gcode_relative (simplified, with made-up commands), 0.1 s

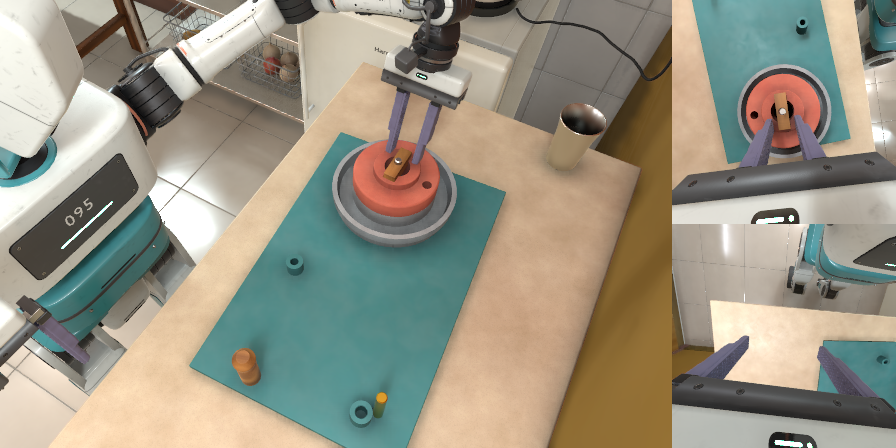R 323 -216 1223, 0 0 -100, 0 100 0, 128. L 463 422 1131, 1 -27 -96, -100 -5 1, 40. Camera 699 -155 1837, -30 45 -84, 83 55 0

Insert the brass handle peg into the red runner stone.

T2 G91 G1 X0.1 Y0.1 Z1.4
